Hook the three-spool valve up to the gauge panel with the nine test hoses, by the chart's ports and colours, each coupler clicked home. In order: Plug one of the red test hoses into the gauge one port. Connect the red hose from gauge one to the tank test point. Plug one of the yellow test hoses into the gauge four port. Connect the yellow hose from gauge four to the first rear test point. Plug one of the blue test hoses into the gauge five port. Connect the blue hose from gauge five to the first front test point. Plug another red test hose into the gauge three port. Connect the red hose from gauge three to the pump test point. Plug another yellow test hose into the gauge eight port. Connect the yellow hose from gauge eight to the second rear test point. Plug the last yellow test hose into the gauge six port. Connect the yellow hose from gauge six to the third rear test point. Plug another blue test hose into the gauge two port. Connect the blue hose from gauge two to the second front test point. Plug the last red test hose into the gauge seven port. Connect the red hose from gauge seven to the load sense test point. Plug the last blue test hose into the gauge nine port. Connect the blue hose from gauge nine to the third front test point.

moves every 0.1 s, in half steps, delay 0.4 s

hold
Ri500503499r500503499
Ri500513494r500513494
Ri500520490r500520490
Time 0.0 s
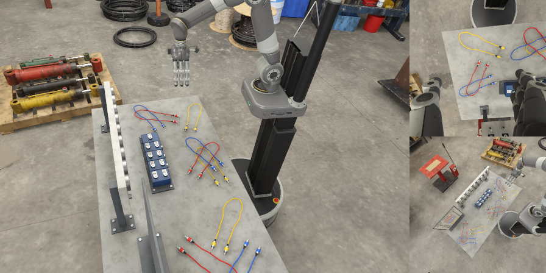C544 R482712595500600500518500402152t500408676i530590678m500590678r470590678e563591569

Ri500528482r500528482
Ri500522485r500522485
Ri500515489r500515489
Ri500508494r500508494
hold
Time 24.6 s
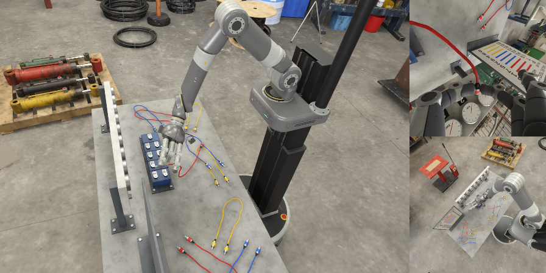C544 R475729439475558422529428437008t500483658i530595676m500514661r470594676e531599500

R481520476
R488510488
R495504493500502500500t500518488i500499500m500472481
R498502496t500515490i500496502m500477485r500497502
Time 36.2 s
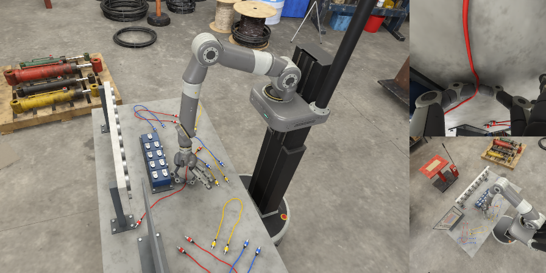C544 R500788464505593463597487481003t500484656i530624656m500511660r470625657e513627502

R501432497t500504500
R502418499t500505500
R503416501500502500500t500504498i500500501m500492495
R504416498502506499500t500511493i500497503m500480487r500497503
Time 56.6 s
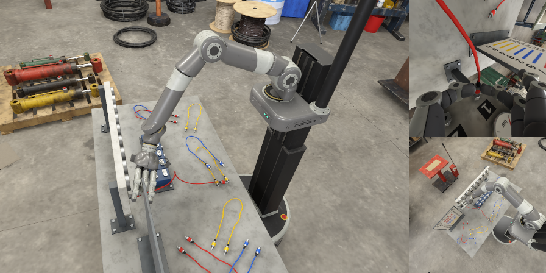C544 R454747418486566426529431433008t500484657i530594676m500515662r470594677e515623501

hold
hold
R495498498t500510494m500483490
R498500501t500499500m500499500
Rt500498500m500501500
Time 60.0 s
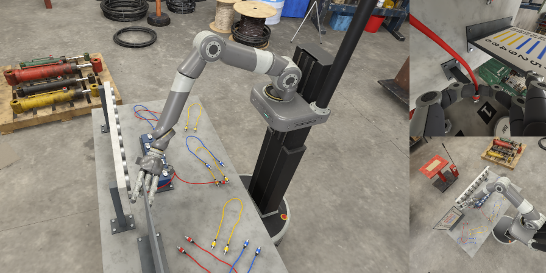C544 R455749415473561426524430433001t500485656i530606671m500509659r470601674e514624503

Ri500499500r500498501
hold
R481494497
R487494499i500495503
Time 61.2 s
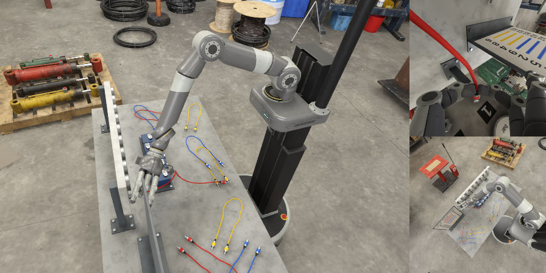C544 R455749416472561426524429433000t500485657i530605671m500509659r470594676e514624503

Rt500519488i500496502r500501500
Rt500513491i500501499m500480485r500508496
Rt500502497i500506496m500497495r500517491
Rt500494500i500514490m500509499r500522487
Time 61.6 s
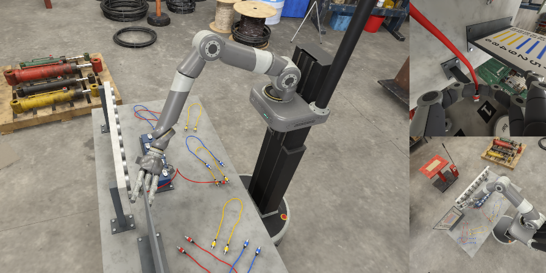C544 R455749416473561426524429433000t500485658i530605672m500509660r470594676e514624504

Rt500493501i500514490m500511500r500520487
Rt500493501i500515488m500511501r500515488
Rt500496500m500506501r500509492
Rt500499500i500506495m500501501
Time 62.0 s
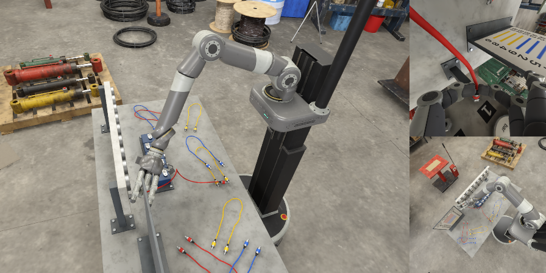C544 R455749416472561426524429433001t500485658i530605671m500509660r470601673e514623504

R503498503m500499500
R511484521
R524472544501500497500
R552478560503500492500
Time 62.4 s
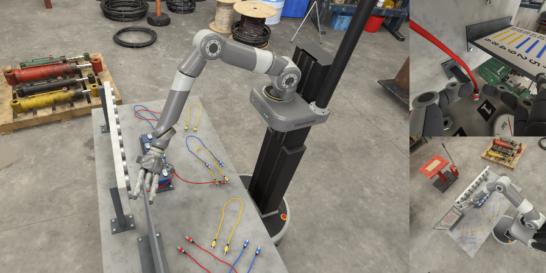C544 R455748416472561426523429433019t500478658i530622659m500520660r470622659e514623504

R583494564507504482500
R595508559509522466500
R593516549510542452500
R582518538509556446500
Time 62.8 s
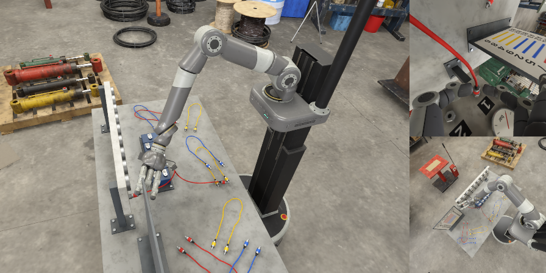C544 R458745421472562426522429433018t500478658i530625657m500520660r470624657e516618506

R570516531508564444500
R565516529509568446500
R564514527509568450500
R563514525509570455500
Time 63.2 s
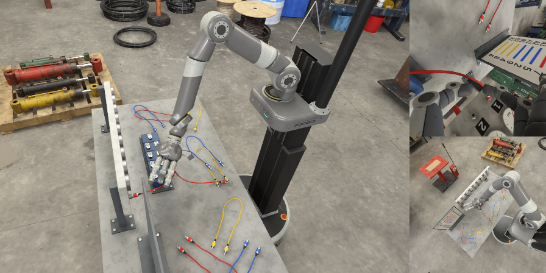C544 R477746434476571434493431428018t500478658i530625657m500519660r470624657e521607511

R562514528509572457500
R562514528511574460500
R558514529512576462500
R559514526512576467500
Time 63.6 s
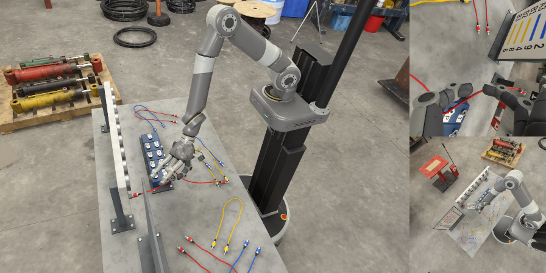C544 R491750441478584451434450444018t500478658i530625657m500519660r470624657e527600508

R559514526512578468500
R559514526513580470500
R559516526515580474500
R558516527516582476500
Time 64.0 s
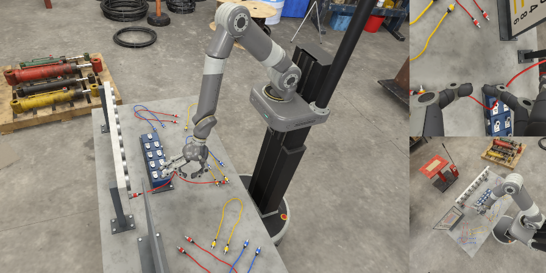C544 R505753448483593468403478490018t500478658i530625657m500519660r470624657e534595498

R558516527516584478500
R558516529519584479500e551510432
R560516528521584482500e549516433
R566520530523580483500e548524429
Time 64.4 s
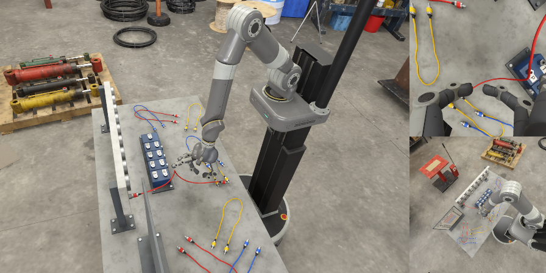C544 R518756454491598485412499548018t500478658i530625657m500519660r470624657e543593485

R569528533525572483500e540534430
R558540529522548486500
R543548523518524490500
R523540514510508493500
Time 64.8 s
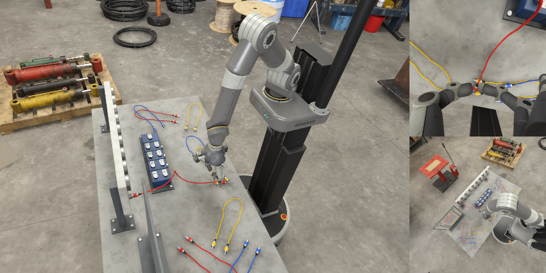C544 R532760461503600501460500592018t500478658i530625657m500519660r470624657e553595472

R509528505
R501516502
R498508501
hold
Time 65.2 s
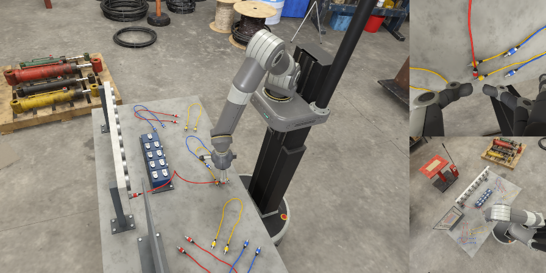C544 R545768468516598513497487599018t500478658i530625657m500519660r470624657e558604459

R500500500
hold
hold
R500500500
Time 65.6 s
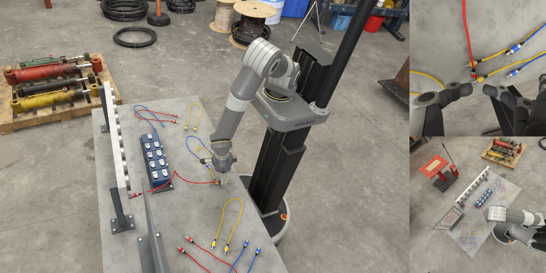C544 R546772468517597515497486599018t500478658i530625657m500519660r470624657e556608457

hold
R500504500
R500522500500494500500
R502544499500488500500
R502556499500484500500
R500554500498484501500
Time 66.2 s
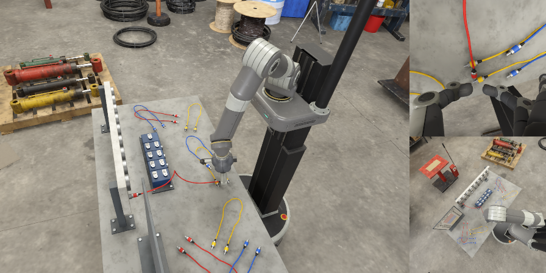C544 R546772468517598514497486599018t500478658i530625657m500519660r470624657e556608457

R500544500
R500532500
R500518500500500500500
hold
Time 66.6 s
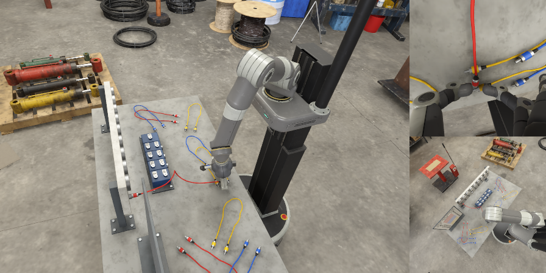C544 R546782468516597516488486598018t500478658i530625657m500519660r470624657e552616454

Rt500503501m500495500
R499504503
Rm500495500
Rt500501500i500499501m500495497r500499501
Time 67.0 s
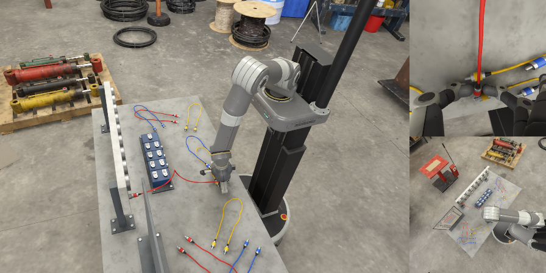C544 R546788468515598516485486598017t500480656i530625657m500519660r470624657e549622453

Rt500507496i500495504m500484490r500497503
Rt500513492i500493506m500474482r500494505
R499498503t500515491i500492506m500473481r500492506
R501490502t500516492i500492506m500473482r500492506
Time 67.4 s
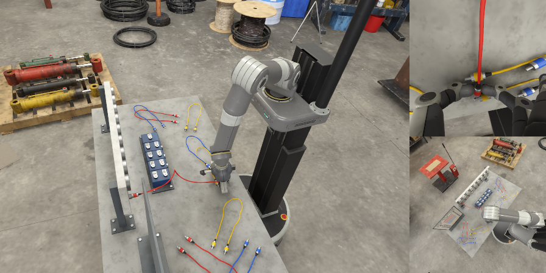C544 R546788468515598516485487598012t500481656i530625657m500517661r470624657e548622453

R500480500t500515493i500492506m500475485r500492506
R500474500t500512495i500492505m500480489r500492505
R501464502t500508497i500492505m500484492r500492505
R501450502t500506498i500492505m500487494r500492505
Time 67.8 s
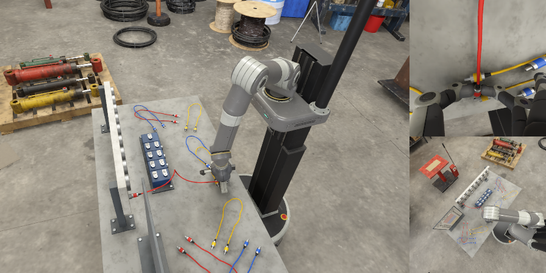C544 R546788468515598516486486598009t500482655i530617663m500514659r470618662e548622453

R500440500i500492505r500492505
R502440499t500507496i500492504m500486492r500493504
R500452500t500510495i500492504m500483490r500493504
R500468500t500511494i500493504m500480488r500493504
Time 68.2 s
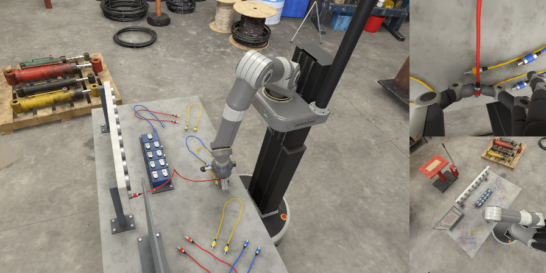C544 R546781468515598516486486598009t500482656i530608669m500514659r470609668e551617454

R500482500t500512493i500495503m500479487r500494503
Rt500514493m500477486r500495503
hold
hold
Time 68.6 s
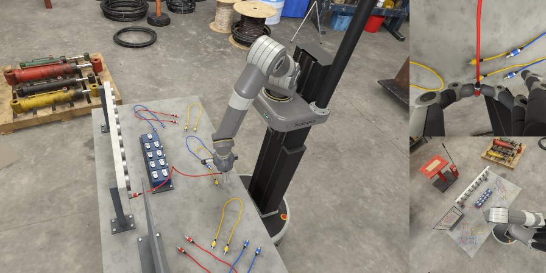C544 R546769468515598516486486598009t500482657i530599674m500514660r470600673e559606457

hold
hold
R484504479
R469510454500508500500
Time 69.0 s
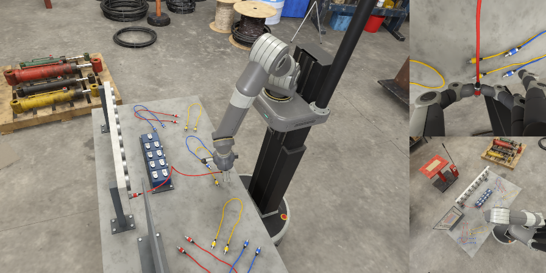C544 R546767468515598516486486598008t500483657i530595676m500514660r470595677e560604457

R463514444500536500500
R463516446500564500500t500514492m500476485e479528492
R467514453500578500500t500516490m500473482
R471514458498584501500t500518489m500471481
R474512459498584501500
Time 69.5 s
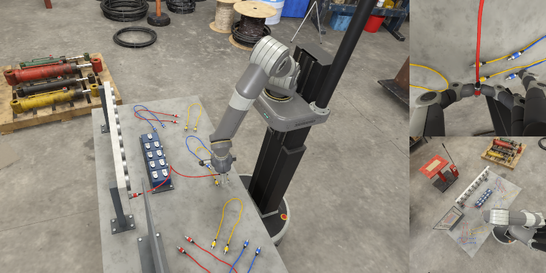C544 R543769463516598516488486598008t500483657i530595676m500514660r470594677e561607455

R472512462498584501500m500472481
R472512462498584501500
R472516462498582501500
R474524461498576501500
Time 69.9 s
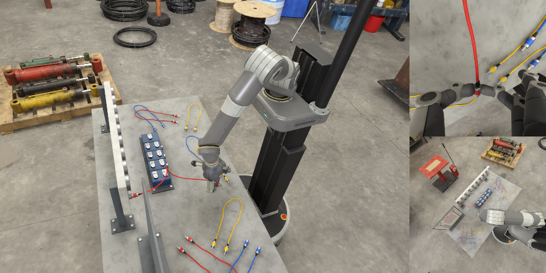C544 R536772452522597506542485590008t500483657i530595676m500514660r470594677e557613453

R478534464498564501500
R487540480500536500500
R495540493500512500500
R500532500
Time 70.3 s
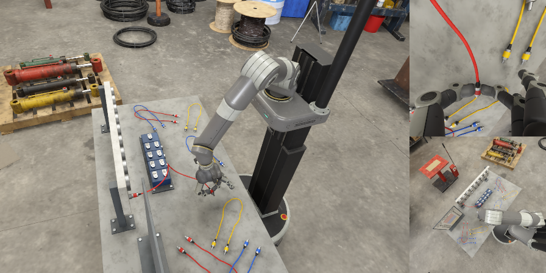C544 R530775443521597491587486546008t500483657i530595676m500514660r470594677e555617452

R501524502t500513492m500478487
R501514502t500505497m500492496
Rt500499500m500500501
Rt500498500m500501500
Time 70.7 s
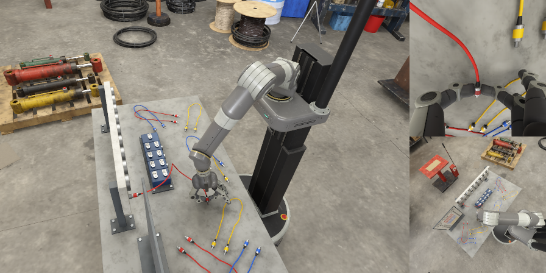C544 R527783438517597486597485517008t500483657i530595676m500514660r470594677e553625449

Rt500497500m500502499
Rt500497500m500502499
Rt500497500m500502499
hold
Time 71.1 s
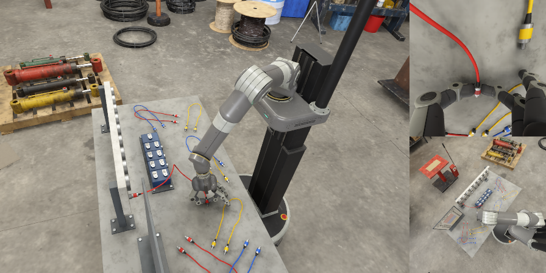C544 R527787438517597486597485517010t500483657i530596676m500515661r470594677e552628448

R500496500498500501500
R499478503491500500500
R500458504481502497500
R499460507472504495500t500501500i500505498m500501500r500506497
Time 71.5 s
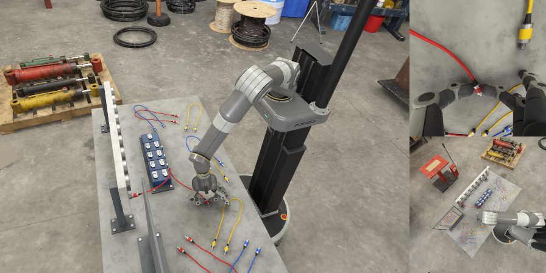C544 R527787438517597486597485518015t500479657i530595676m500518660r470594677e552628448

R500474509462506493500i500516491r500517491
R497482508457506491500t500500501i500520488r500523486
R496478506465504494500i500520487r500520487e443504560
R498470505479502496500i500515489r500513490e480492530
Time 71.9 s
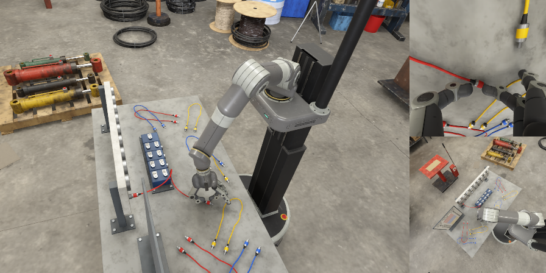C544 R527782438518596479597486518017t500478657i530595676m500518660r470594677e548622453

R501474502i500510492r500509493e495486518
R501486502i500506495r500506495e500490509
R499494503
hold
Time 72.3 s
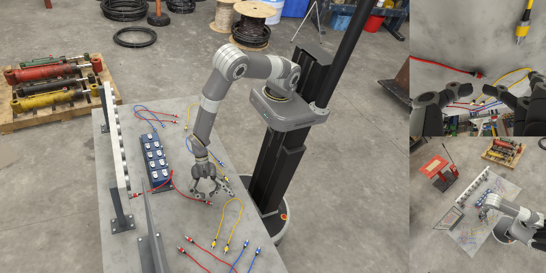C544 R526776439521586453597486518018t500478657i530614666m500519660r470615665e533620469

R500498500
hold
hold
hold
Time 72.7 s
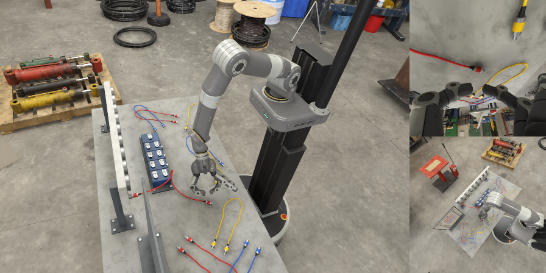C544 R526772440521584450597486518018t500478658i530624657m500519660r470624657e533618471

R500498500
R499480498500496500500
R498462496503486501500
R498464494507464506500
R499480492508442508500
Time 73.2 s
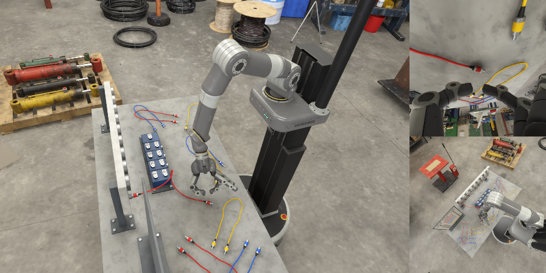C544 R526772440521584450597486518018t500478658i530624657m500519660r470625657e533617472

R497492493507430506500
R495498493507426501500
R496504495504426498500
R498510494500426496500
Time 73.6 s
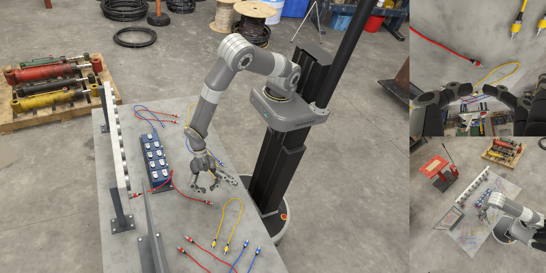C544 R526765439528586457592488536018t500478658i530624657m500519660r470625657e537612471

R498516496499426492500
R498518496497430488500
R499524498499454492500
R500528500500484496500
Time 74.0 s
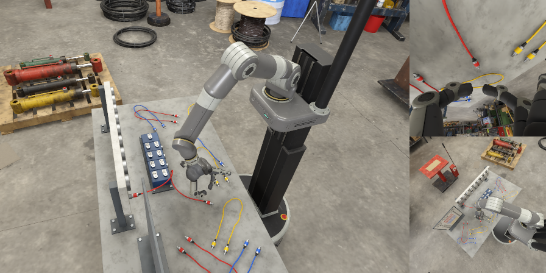C544 R526765438545587480559488580018t500478658i530624657m500519660r470624657e540616465

R502520499499498498500
R500510500
R500504500
hold
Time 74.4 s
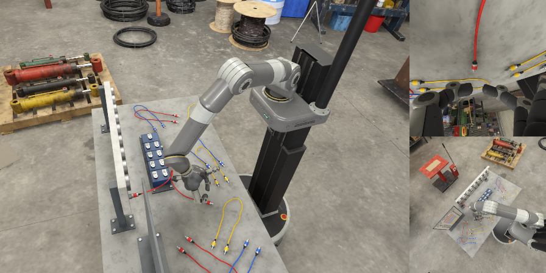C544 R526770438554584501520486597018t500478658i530624657m500519660r470624657e538628460

R500500500
hold
hold
R501522502
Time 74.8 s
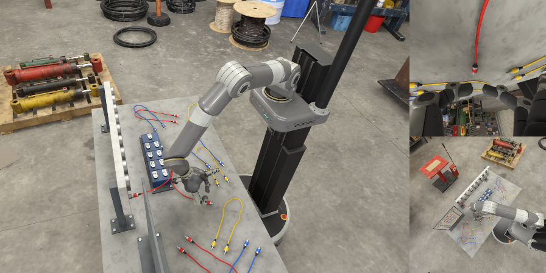C544 R526772438555584500520486597018t500478658i530624657m500519660r470624657e537631459

R502544504501502502500
R502556504501504502500
R501554502500504500500
R501546502
R500534500
R500516500
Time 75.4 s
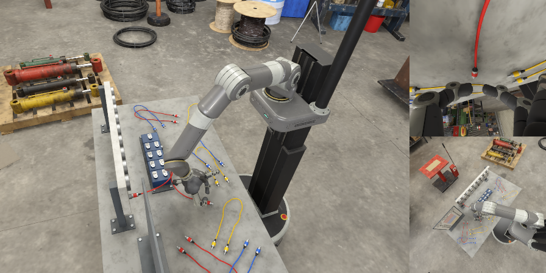C544 R526777438554584500521486597018t500478658i530624657m500519660r470624657e536635459

R499506503
Rt500503501m500495500
hold
Rm500495500
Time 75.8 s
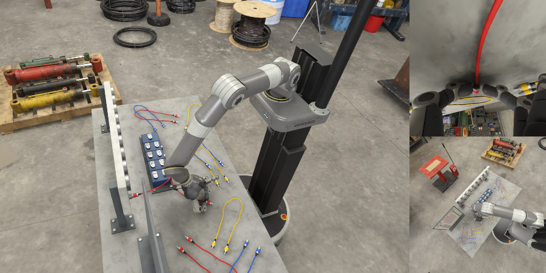C544 R526787438555584499523486596017t500479657i530624657m500519660r470624657e534643458

Rt500503502m500495500
Rt500501500m500495497
Ri500497503r500498501
R502502506t500502499i500496503m500494497r500497502
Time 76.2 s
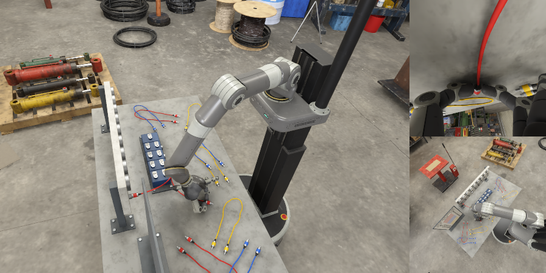C544 R526787438554584499523487596012t500481656i530624657m500516660r470624657e534643458

R502492504r500497502
R501482502t500503499i500498502r500495504
R500474500t500504499i500496503m500494498
R501464502t500505498i500494505m500493497r500495504
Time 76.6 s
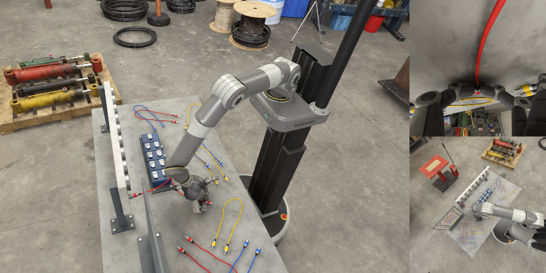C544 R526787438554584499523487596009t500482657i530624658m500514660r470624658e534643458

R501450502t500506498i500496503r500494505
R498440501t500507497i500499500m500491496r500493505
R500440500i500502499m500490495r500492505
R502452499t500507496i500502499m500489494r500493505
